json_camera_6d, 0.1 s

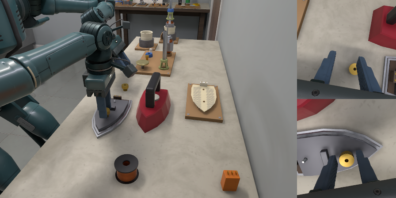R -123 30 637, 0 85 52, -10 52 -85, 34. L -72 -106 817, 55 77 34, -19 51 -84, 38. Base. Camera 401, 0 -86 -51
{"right": {"position": [-0.123, 0.030, 0.637], "rotation": [0.995, 0.054, -0.087, -0.102, 0.521, -0.848], "gripper": 0.034}, "left": {"position": [-0.072, -0.106, 0.817], "rotation": [0.817, -0.396, -0.418, -0.186, 0.507, -0.842], "gripper": 0.038}, "base": [0.000, 0.000, 0.000]}

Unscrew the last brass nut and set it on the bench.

{"right": {"position": [-0.123, 0.030, 0.637], "rotation": [0.830, 0.298, -0.471, -0.557, 0.433, -0.708], "gripper": 0.034}, "left": {"position": [-0.072, -0.106, 0.817], "rotation": [0.817, -0.396, -0.418, -0.185, 0.507, -0.842], "gripper": 0.038}, "base": [0.000, 0.000, 0.000]}
